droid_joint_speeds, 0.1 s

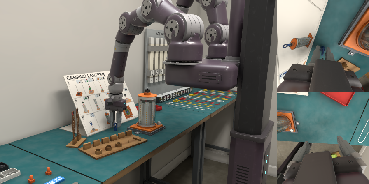R joints 21 15 35 113 0 18 -36, 338 -299 218, -1 0 -100, 27 -96 0, 94. L joints -18 60 33 68 0 19 -59, 456 59 30, 0 0 -100, -98 -22 0, 22. Torso joints 818. Base. Camera -304 978 407, 56 -81 -18, -82 -57 2

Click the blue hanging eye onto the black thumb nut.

[0.00, 0.00, 0.00, 0.00, 0.00, 0.00, 0.00, 0.00, 0.00, 0.01, -0.01, -0.01, -0.02, 0.03, 0.01, 1.00, 0.000, 0.000, 0.000, 0.00]
